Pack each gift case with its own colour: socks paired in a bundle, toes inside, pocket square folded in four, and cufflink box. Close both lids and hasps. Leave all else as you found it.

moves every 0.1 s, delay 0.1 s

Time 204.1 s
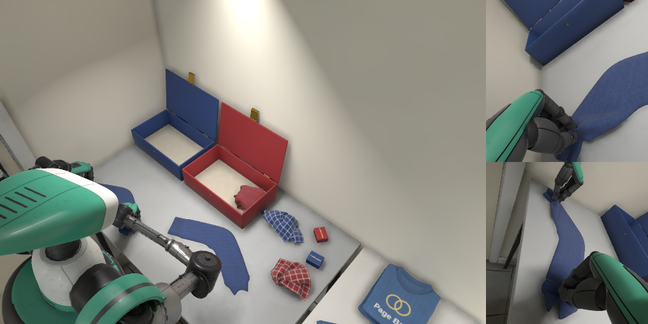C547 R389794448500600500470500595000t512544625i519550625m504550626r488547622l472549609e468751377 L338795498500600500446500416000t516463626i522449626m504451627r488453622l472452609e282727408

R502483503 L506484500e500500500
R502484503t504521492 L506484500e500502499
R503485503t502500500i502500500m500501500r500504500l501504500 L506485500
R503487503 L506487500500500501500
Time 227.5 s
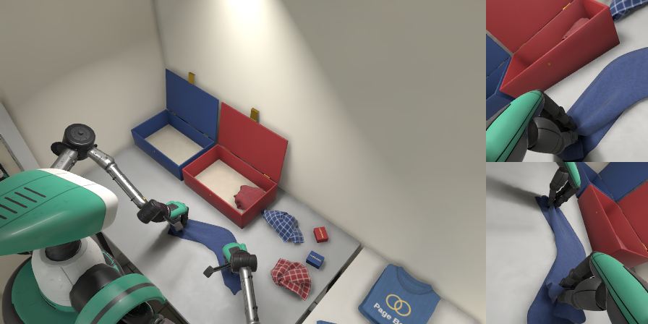C547 R487794405500600500470500595000t515540626i523552626m504552626r487547622l472549609e501729300 L439796448499600500446499416000t516463625i522449626m504451627r488453622l472452609e362712473

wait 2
Lt501482493i498509496m500503497r500497500l500497501
Lt500497497i499494501m500492499r499486502l498490501
Lt499511499i499484500m500480499r499475502l499479501
Lt499517500i499481501m501479500r500483499l500478500
Lt499517501i500485500m500485500r501492498l502486499
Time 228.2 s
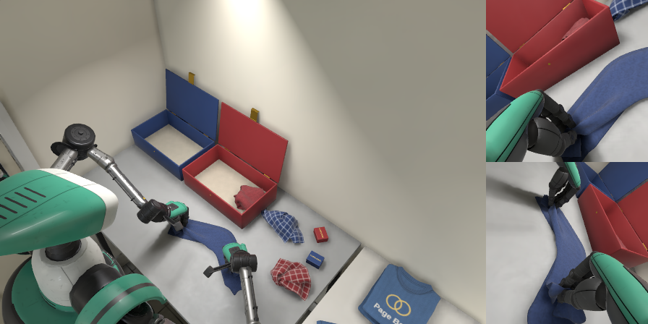C547 R487794405500600500470500595000t515540626i523552626m504552626r487547622l472549609e501729300 L439796448500600500446499416005t516463624i521443626m504443625r487440624l471441610e362712473

Lt500508500i500492499r501495498l502493499
hold
Li500499499
hold
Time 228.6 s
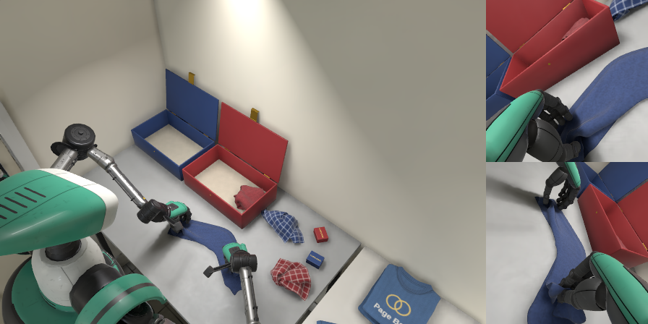C547 R487793405500600500470500595000t515540626i523552626m504552626r487547622l472549609e501729300 L439796448500600500446499416035t515479624i521428626m504428625r488429621l473426609e362712473

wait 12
R500498500 L500499500
R500497501499500500500 L500497500
R500496501 L500495500
R499496501498500499500 L499495500
